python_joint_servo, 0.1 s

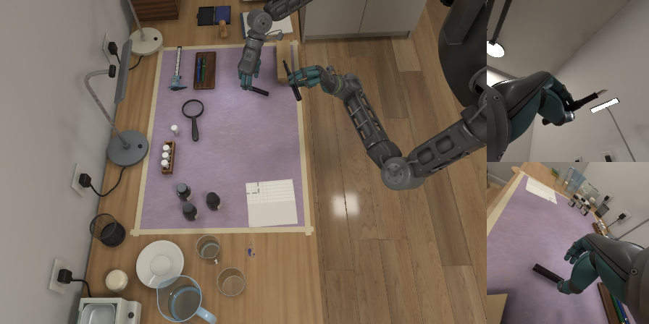R joints 71 32 -83 61 104 -50 -45, 667 -154 62, 0 1 -100, 47 89 1, 48, tips 15 15 124, 24 78 125, 7 78 125, -10 40 66. L joints 32 13 -73 96 -91 -91 98, 532 10 251, 97 23 -1, 3 -18 -98, 12, tips 14 -32 124, 24 -59 126, 6 -60 125, -10 -43 56. Torso joints 375. Base. Camera 624 813 1243, 6 -47 -88, -100 0 -7
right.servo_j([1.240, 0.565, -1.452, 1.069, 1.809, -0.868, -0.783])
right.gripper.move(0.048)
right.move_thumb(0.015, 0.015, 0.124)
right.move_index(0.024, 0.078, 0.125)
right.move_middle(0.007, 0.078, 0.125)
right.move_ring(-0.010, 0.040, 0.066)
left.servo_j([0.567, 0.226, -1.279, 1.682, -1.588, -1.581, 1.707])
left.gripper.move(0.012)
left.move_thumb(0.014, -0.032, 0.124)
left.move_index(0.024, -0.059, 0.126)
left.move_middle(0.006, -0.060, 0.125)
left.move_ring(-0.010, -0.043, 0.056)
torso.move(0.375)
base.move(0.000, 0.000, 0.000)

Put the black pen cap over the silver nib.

right.servo_j([1.224, 0.554, -1.444, 1.042, 1.809, -0.860, -0.818])
left.servo_j([0.567, 0.229, -1.279, 1.689, -1.585, -1.576, 1.702])
left.gripper.move(0.000)
left.move_thumb(0.017, -0.047, 0.120)
left.move_index(0.023, -0.051, 0.123)
left.move_middle(0.006, -0.053, 0.122)
